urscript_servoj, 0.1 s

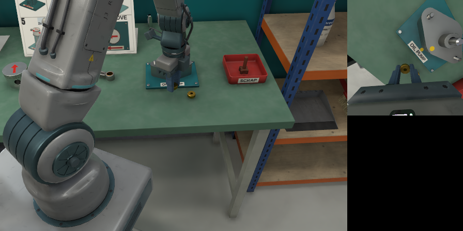R joints 18 31 14 120 -14 31 -73, 488 -46 53, 0 0 -100, 98 -17 0, 24. Torso joints 520. Base. Camera -134 -303 625, 64 26 -73, 38 -92 0
servoj([0.3186, 0.5358, 0.2530, 2.0941, -0.2467, 0.5391, -1.2820])
rq_move(199)
set_torso([0.520])
set_base([0.000, 0.000, 0.0000])

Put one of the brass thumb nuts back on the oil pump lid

servoj([0.4306, 0.4879, 0.4154, 2.0584, -0.3125, 0.6568, -1.6606])
rq_move(254)
set_base([0.000, 0.000, -0.0002])
